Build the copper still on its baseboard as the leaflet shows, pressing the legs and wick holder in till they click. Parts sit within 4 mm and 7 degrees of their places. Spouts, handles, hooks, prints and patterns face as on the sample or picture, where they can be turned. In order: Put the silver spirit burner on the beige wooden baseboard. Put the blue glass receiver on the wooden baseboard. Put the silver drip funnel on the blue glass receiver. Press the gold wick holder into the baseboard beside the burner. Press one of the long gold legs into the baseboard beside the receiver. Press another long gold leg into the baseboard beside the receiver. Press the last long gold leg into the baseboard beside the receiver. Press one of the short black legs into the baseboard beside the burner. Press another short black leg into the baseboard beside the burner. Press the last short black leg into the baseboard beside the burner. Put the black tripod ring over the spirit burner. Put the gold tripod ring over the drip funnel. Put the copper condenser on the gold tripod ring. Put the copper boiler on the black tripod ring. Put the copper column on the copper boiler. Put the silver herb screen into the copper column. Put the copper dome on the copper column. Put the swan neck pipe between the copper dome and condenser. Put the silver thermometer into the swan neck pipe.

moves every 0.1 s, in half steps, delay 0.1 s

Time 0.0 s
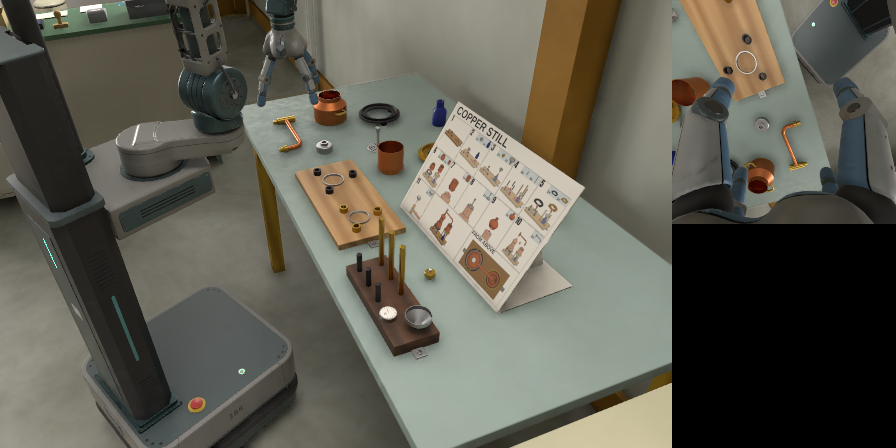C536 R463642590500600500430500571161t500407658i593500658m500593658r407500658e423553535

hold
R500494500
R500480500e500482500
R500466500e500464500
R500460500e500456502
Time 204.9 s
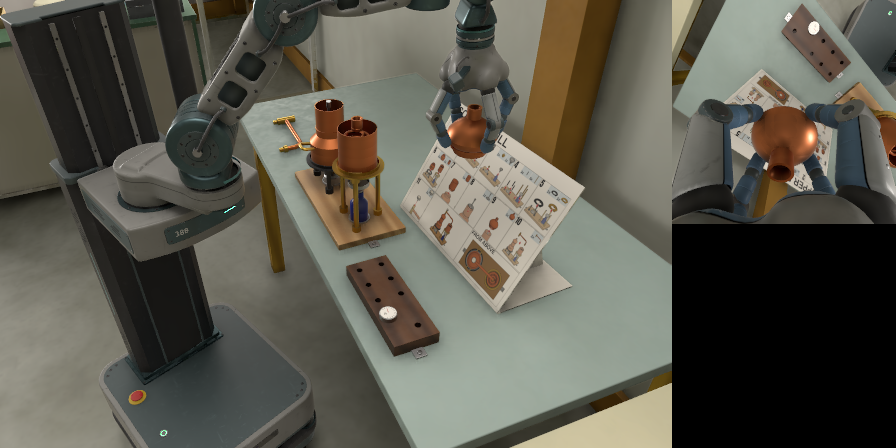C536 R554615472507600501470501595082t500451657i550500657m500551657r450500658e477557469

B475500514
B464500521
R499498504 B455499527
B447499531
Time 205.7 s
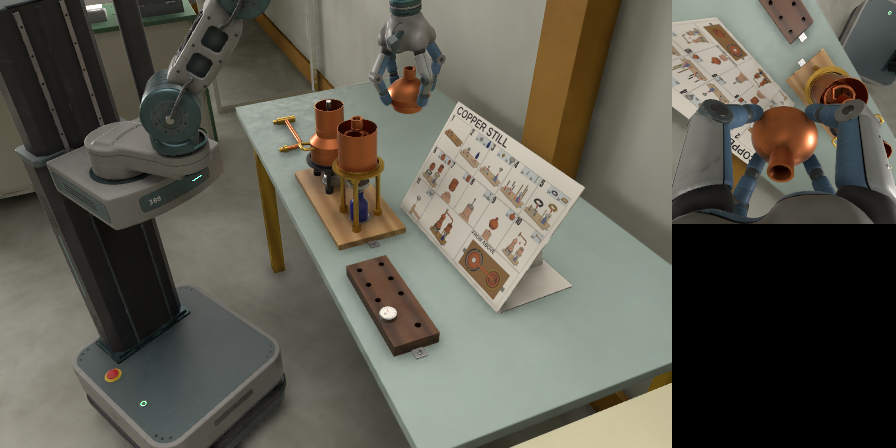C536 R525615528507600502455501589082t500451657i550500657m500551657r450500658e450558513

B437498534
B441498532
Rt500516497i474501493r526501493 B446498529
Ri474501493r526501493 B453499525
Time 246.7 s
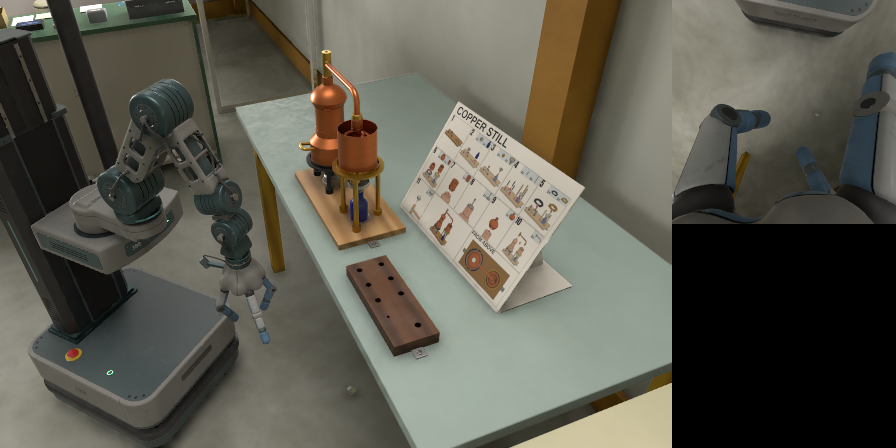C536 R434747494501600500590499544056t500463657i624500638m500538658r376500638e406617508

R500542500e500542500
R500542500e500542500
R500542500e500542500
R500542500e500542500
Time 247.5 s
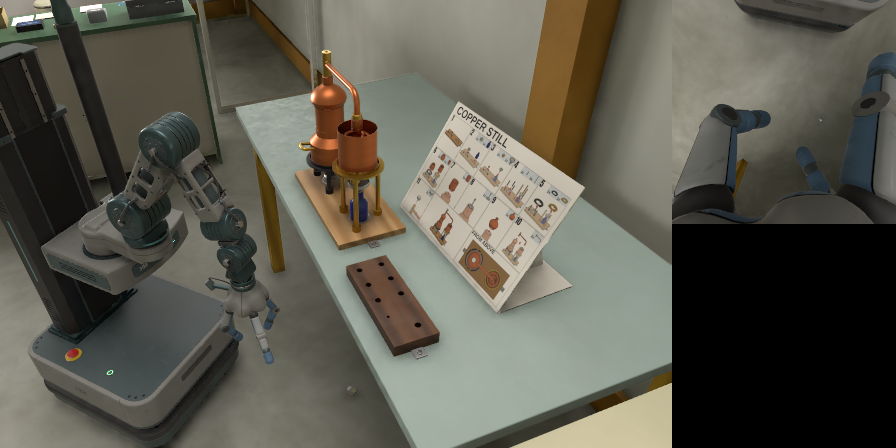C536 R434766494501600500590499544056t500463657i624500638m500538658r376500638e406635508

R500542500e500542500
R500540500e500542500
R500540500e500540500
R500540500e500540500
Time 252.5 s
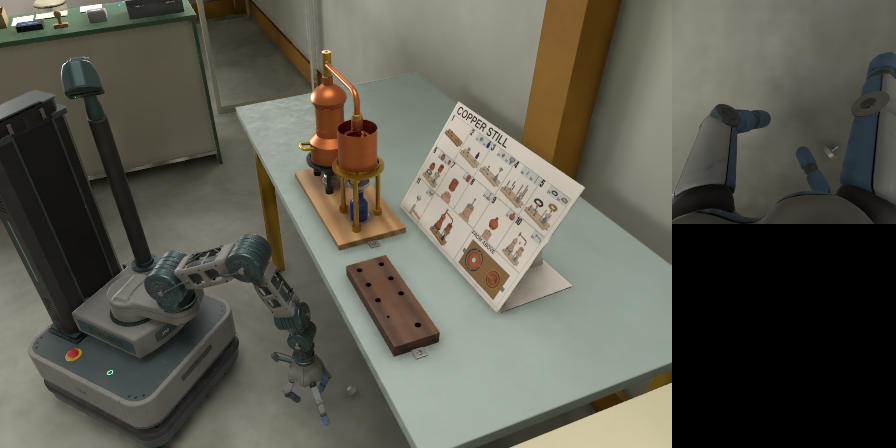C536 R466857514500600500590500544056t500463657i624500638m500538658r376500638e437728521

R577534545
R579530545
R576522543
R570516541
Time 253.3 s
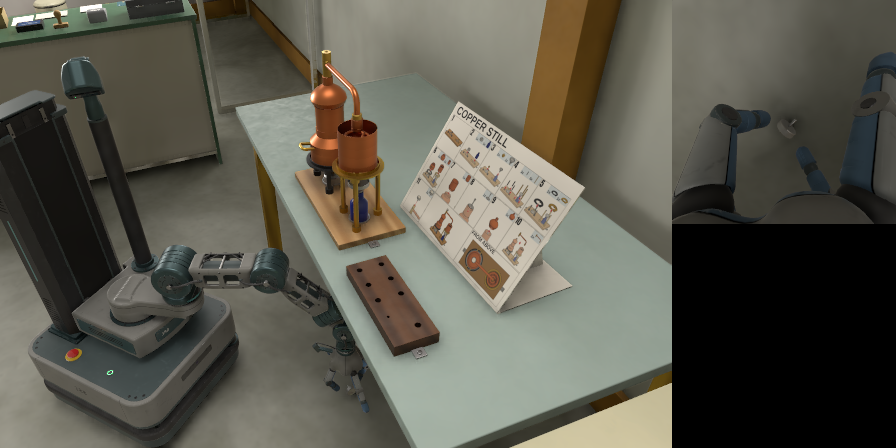C536 R494866530499600500590501544056t500463657i624500638m500538658r376500638e443750534

hold
hold
R501514498500502498500t500503499m500495498
R503528495t500512496i497500502m500481493r502500502
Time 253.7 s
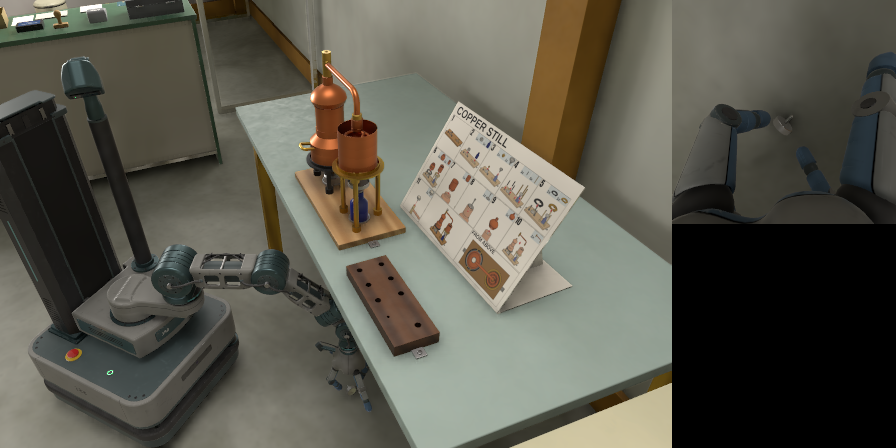C536 R494866530500600500590500543055t500463657i624500638m500537658r376500638e443750534

R503534495t500504499i499500500m500493498r501500500
R501532498t500512496i497500503m500481493r503500502
R500534500t500500501i501500499m500501501r499500499
R500530500t500508497i498500502m500489496r502500502
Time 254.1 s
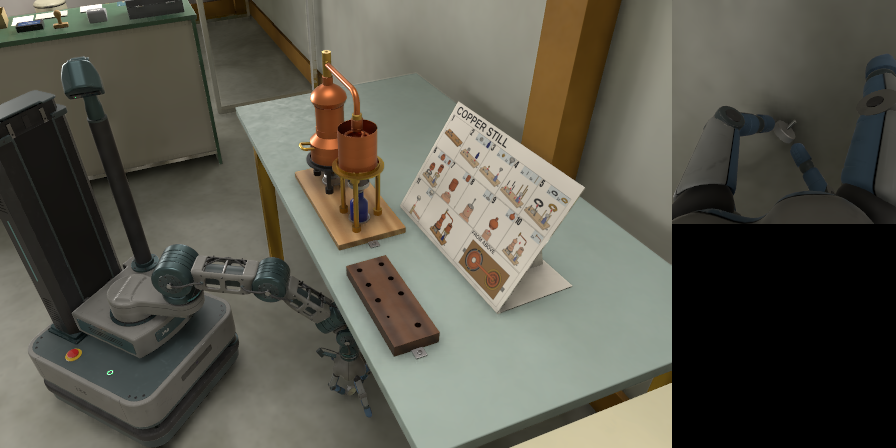C536 R495874529500600500590500543028t500474654i622500640m500521652r378500640e443758534

R500518500t500493503i502500498m500512505r498500498
Rt500493503m500512505
R498504499t500492504m500514506
Rt500497502m500506503
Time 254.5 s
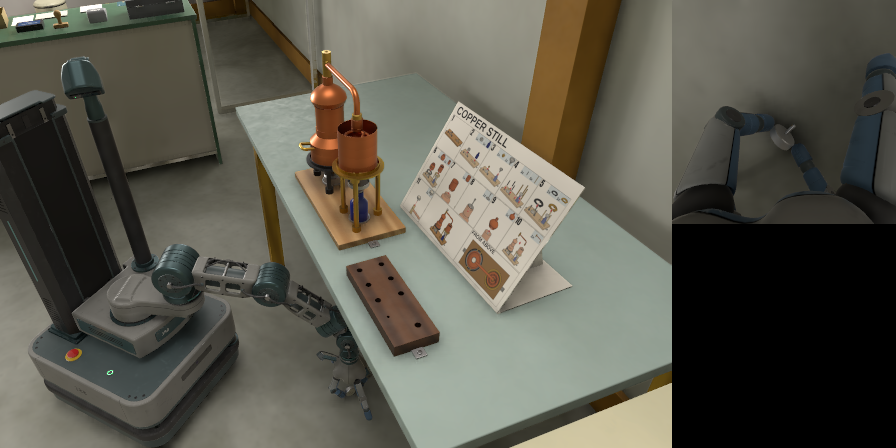C536 R495876529500600500590500543047t500467658i624500638m500532657r376500639e442761534

Rt500501500m500501500
Rm500498499
hold
hold
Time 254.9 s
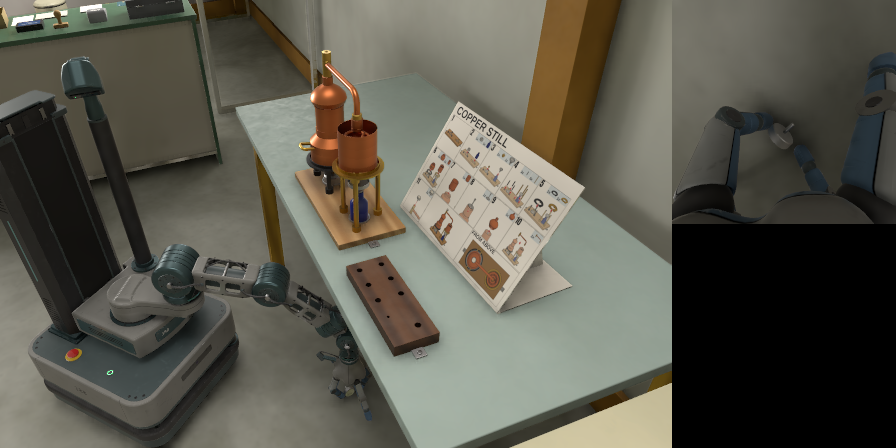C536 R494876529500600500590500543047t500468658i624500638m500533658r376500638e442761534

hold
Rt500505500m500495500
hold
Rt500505500m500495500
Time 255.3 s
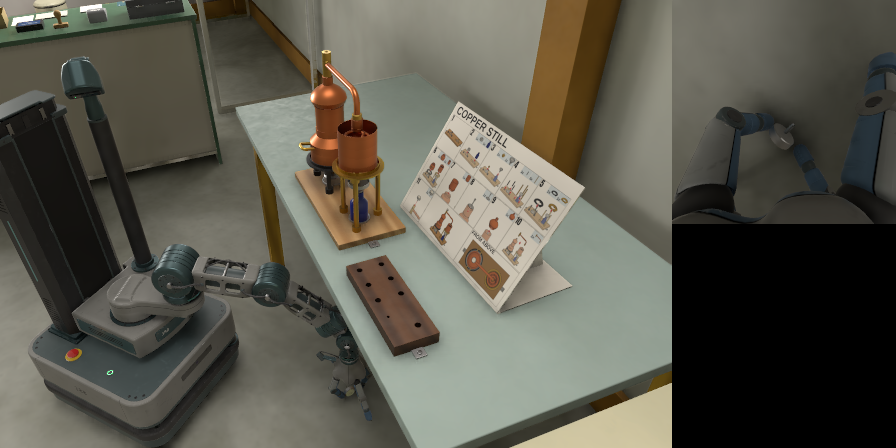C536 R494876529500600500590500543040t500471658i624500638m500530658r376500638e442761534

Rt500505500m500495500
Rt500505500m500495500
Rt500505500m500495500
Rt500501499m500498499
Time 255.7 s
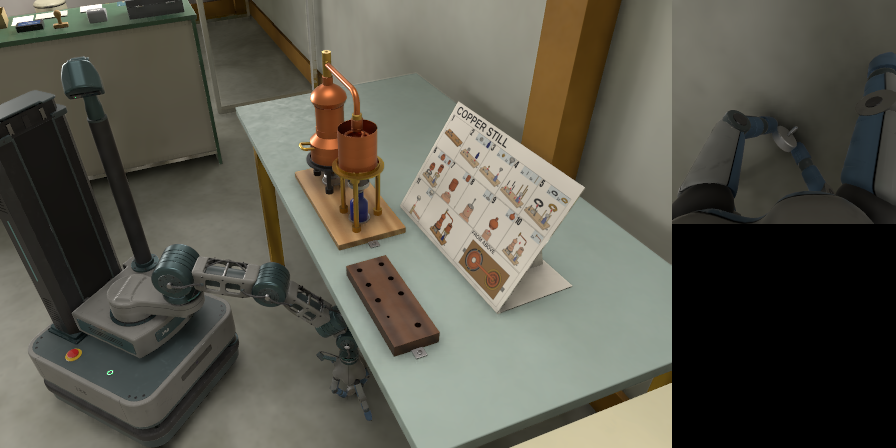C536 R494876529500600500590500543032t500476658i624500638m500526658r376500638e442761534

Rt500504498i498500502m500494497r501500501
Rt500506497i494500505m500489495r504500503
Rt500508496i493500506m500487494r507500506
Ri493500506
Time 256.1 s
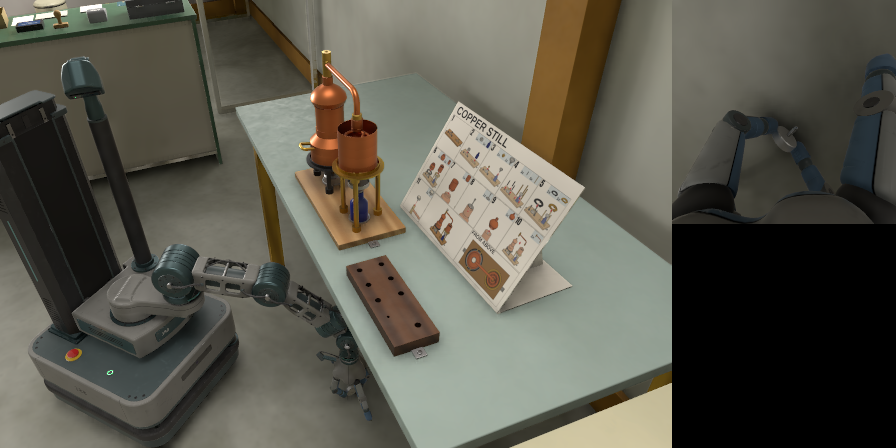C536 R494876529500600500590500543030t500476657i620500641m500525657r379500641e442761534

Rt500508497i493500505r507500505
Ri493500505r507500505
Ri493500505r507500505
Ri493500505r507500505
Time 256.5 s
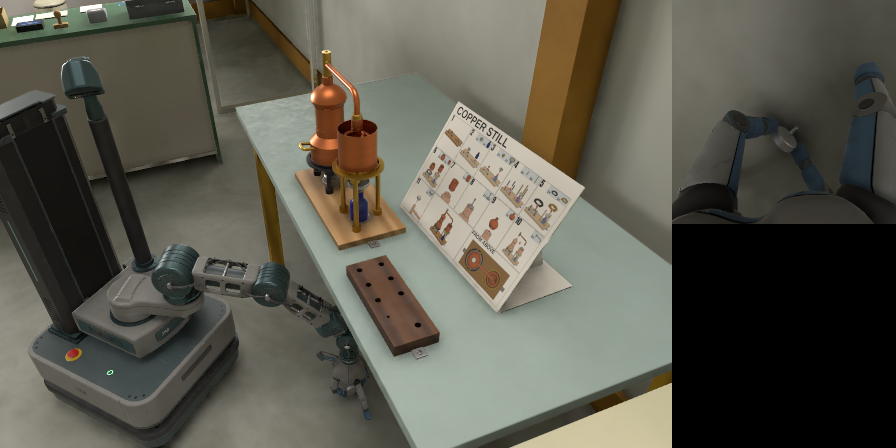C536 R494876529500600500590500543030t500476657i611500648m500525657r388500648e442761534

R500498500i493500505r507500505
R500492500i493500504r507500504
R500484500i493500504r507500504
R502480500
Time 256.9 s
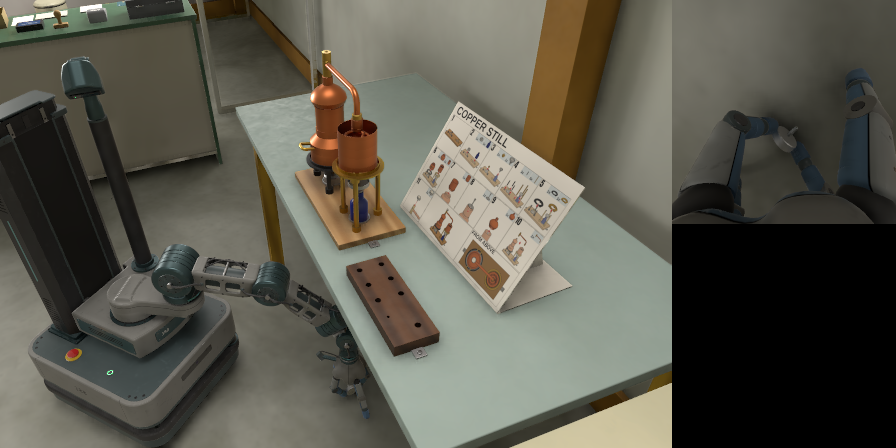C536 R495875529501600500590500543030t500476657i604500653m500525657r395500652e443759534

R500480500i495500503r506500503
R500480502
R500482502
R500488500i499500500r503500501
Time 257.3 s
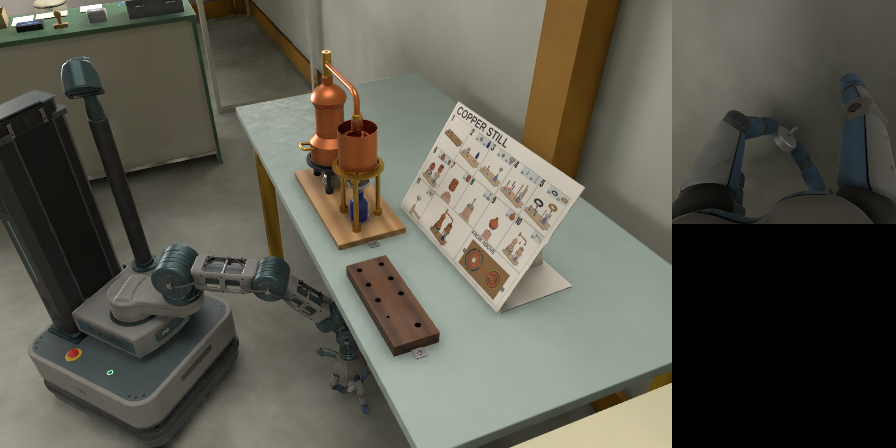C536 R495870529501600500590500543030t500476657i600500655m500525657r401500655e443755534

hold
hold
Ri498500501
R496498499500504500500
R476496487500516500500
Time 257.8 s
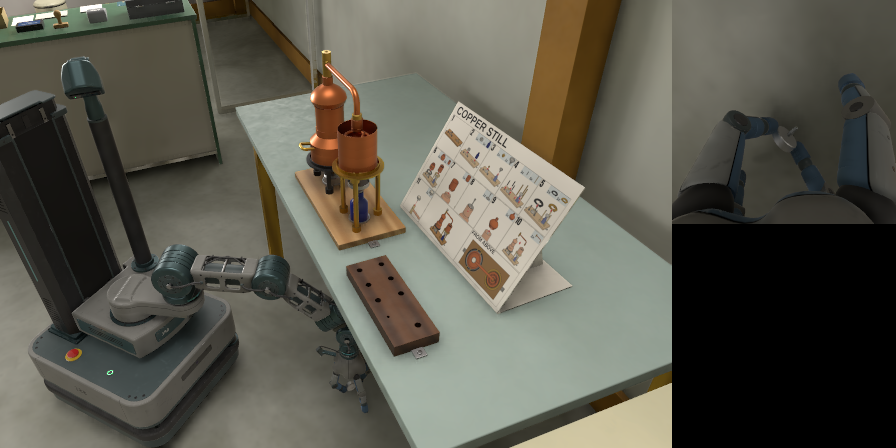C536 R494870529500600500591500542030t500476657i598500656m500525657r403500656e443754533

R455492474500528500500
R440486465500534500500
R438480466500538500500
R438478464500538500500
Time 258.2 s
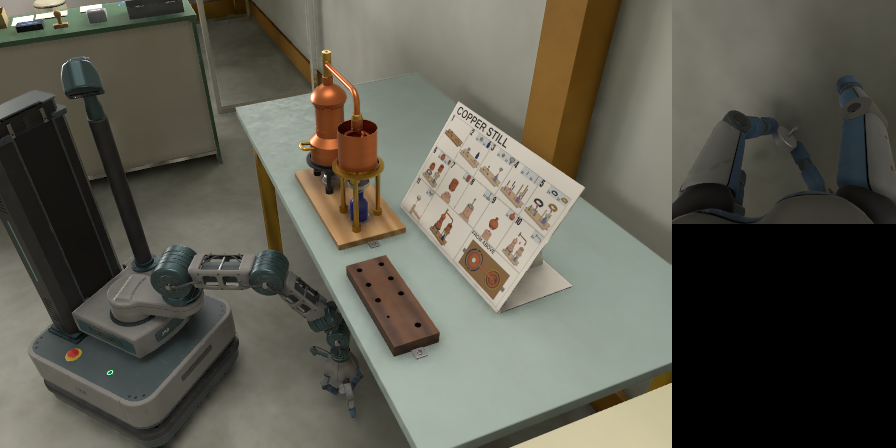C536 R485868523501600500597499523030t500476657i597500656m500525657r403500656e442742529

R438474466500538500500
R439472468500538502500
R441468467500538502500
R442466467500538502500
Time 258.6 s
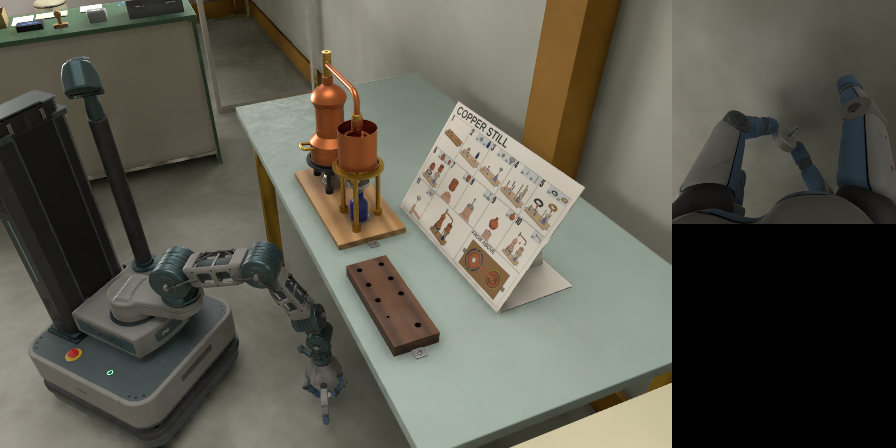C536 R472862516501600499600499495030t500476657i597500656m500525657r403500656e439731523

R443462469500538500500
R446460472500538500500
R448458472500538502500
R448456472500538502500
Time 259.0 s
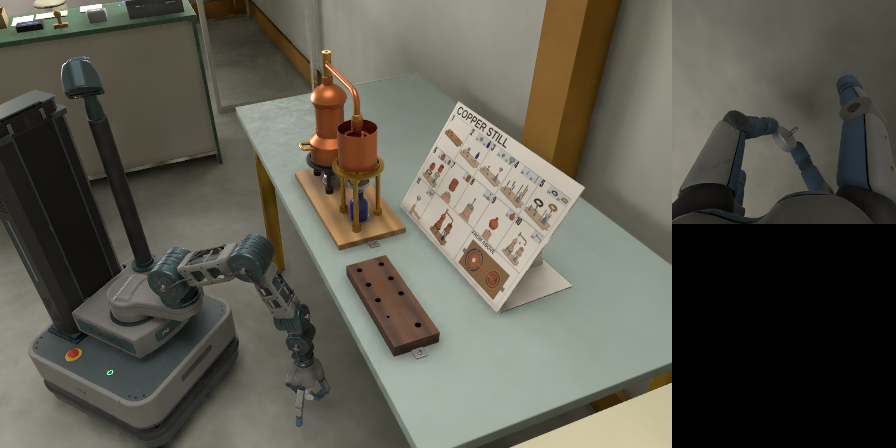C536 R458853509501600499593499463030t500476657i597500656m500525657r403500656e433720518

R450454471500538502500
R452450473500538502500
R453450474500538502500
R455448474500538500500
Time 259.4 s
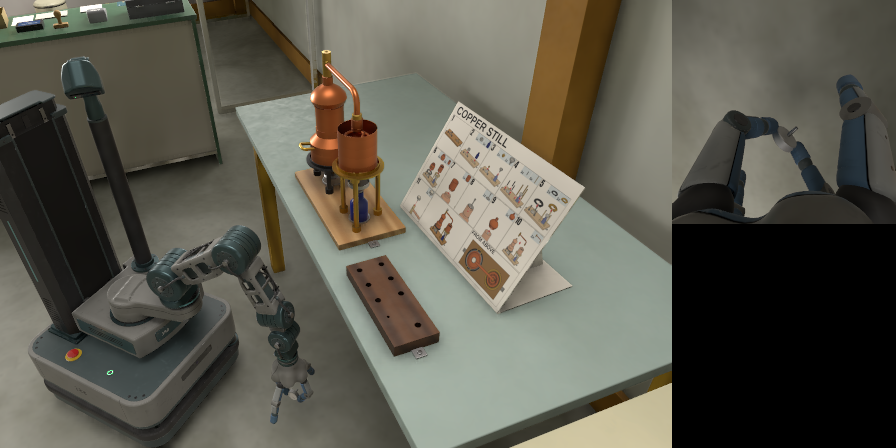C536 R448842503500600499579499438030t500476657i597500656m500525657r403500656e424709514

R455446476500538500500
R457444475500538502500
R457444475500538502500
R459444477500538500500
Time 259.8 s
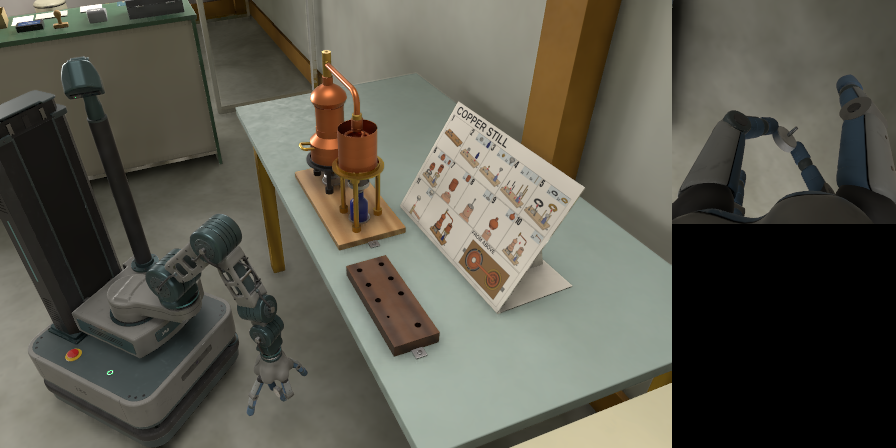C536 R440832498500600499561499421030t500476657i597500656m500525657r403500656e413699513

R460444479500536500500
R464448480500534502500
R471456484500528502500
R484474492500516502500
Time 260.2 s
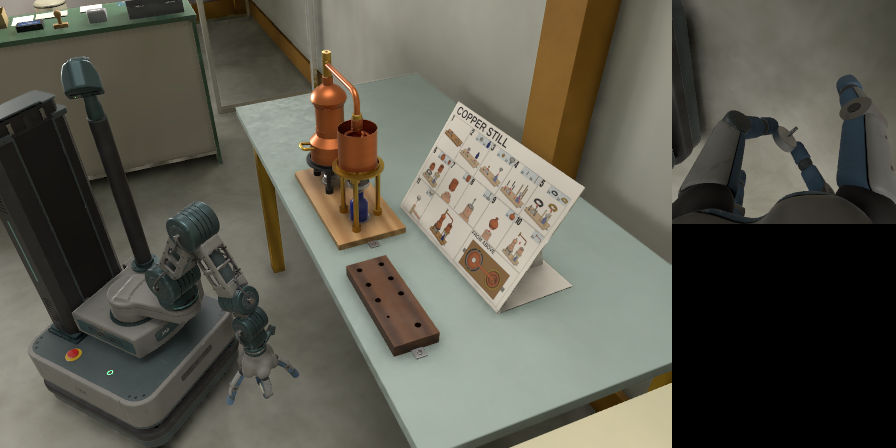C536 R431820494500600499538499408030t500476657i597500656m500525657r403500656e401692515

hold
hold
hold
hold
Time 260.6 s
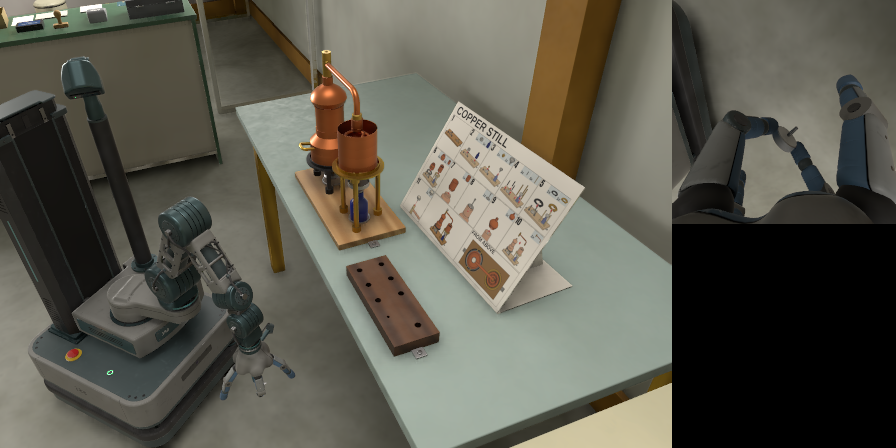C536 R430818493500600500534500406030t500476657i597500656m500525657r403500656e400691516

hold
R500496500
R500490500e501490504
R500484500e502482501
R502478500e502476500
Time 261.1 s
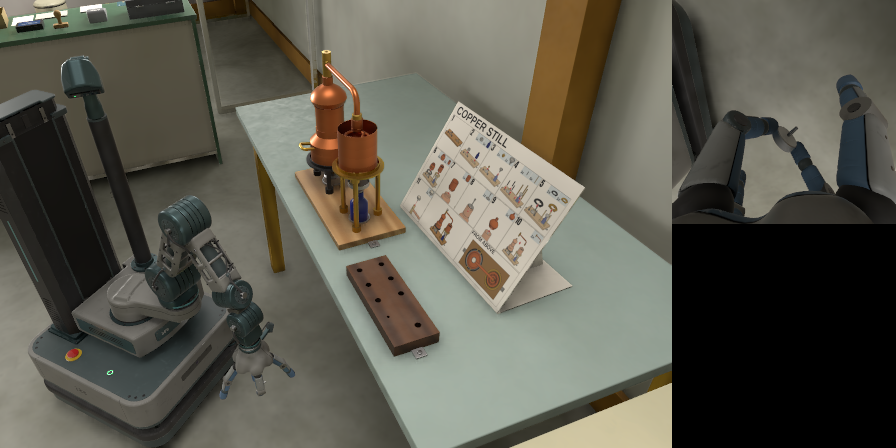C536 R430816493500600500534500406030t500476657i597500656m500525657r403500656e400689516

R500472500e500472500
R500464500e500464500
R500458500e500458500
R500454500e497456503
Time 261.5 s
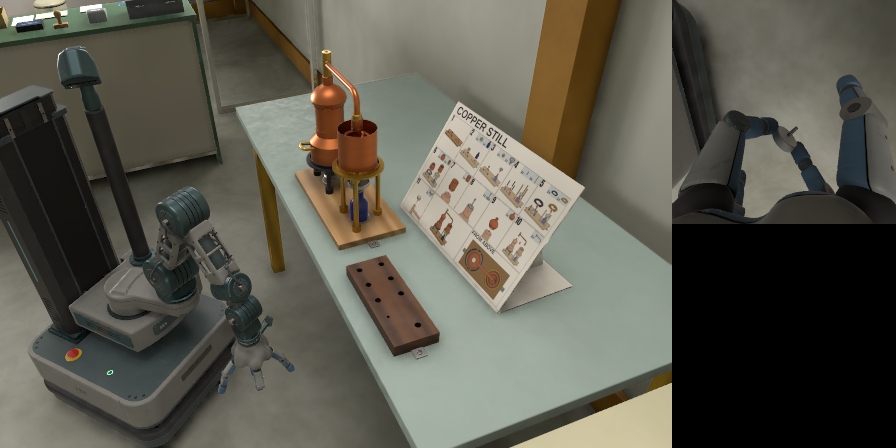C536 R430809493500600499534500406030t500476657i597500656m500525657r403500656e400682516

R500448500e491454506
R500454500e495456503
R500458500e498458500
R500460500e500460500
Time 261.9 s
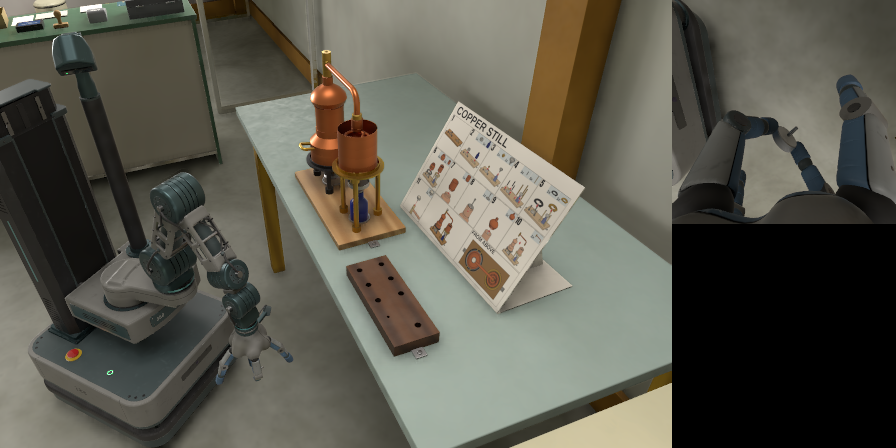C536 R430799493500600499534500406030t500476657i597500656m500525657r403500656e399673517

R500458500e500458500
R500460500e500458500
R500462500e502460500
R500460500e500460500
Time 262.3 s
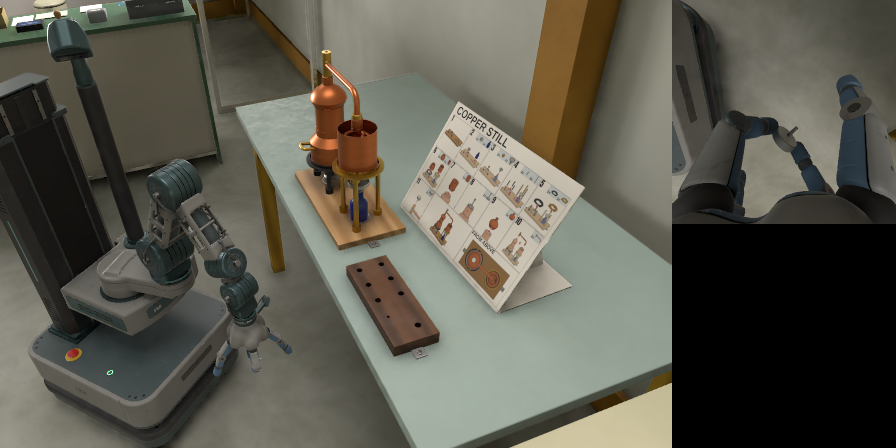C536 R430790493500600499534500406030t500476657i597500656m500525657r403500656e399664517

R500460500e500460500
R500462500e500460500
R500462500e500460500
R500460500e500460500
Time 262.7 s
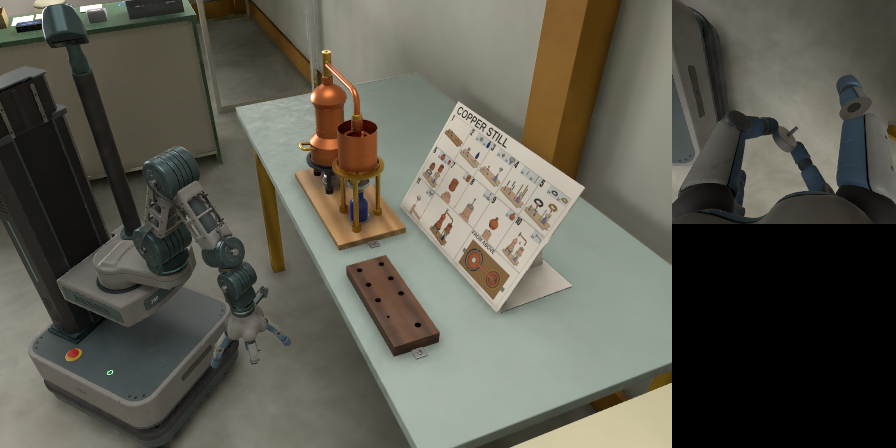C536 R430782493500600499534500406030t500476657i597500656m500525657r403500656e399655517

R500460500e500460500
R500462500e500460500
R500460500e500460500
R500460500e500458500
